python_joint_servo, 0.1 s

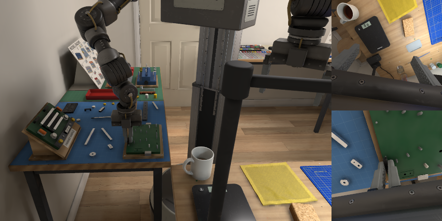R joints 64 9 -112 77 -59 -19 119, 446 -94 45, 0 0 -100, -63 78 0, 7. L joints -42 132 17 127 -46 7 152, 399 412 363, 0 0 -100, 0 100 0, 110. Torso joints 926. Camera 998 479 590, -72 -51 -47, -59 81 2
right.servo_j([1.114, 0.157, -1.959, 1.341, -1.022, -0.340, 2.070])
right.gripper.move(0.007)
left.servo_j([-0.735, 2.312, 0.299, 2.214, -0.811, 0.114, 2.649])
left.gripper.move(0.110)
torso.move(0.926)

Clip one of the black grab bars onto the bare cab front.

right.servo_j([1.105, 0.152, -1.963, 1.325, -1.013, -0.340, 2.059])
right.gripper.move(0.000)
left.servo_j([-0.736, 2.312, 0.299, 2.214, -0.811, 0.113, 2.648])
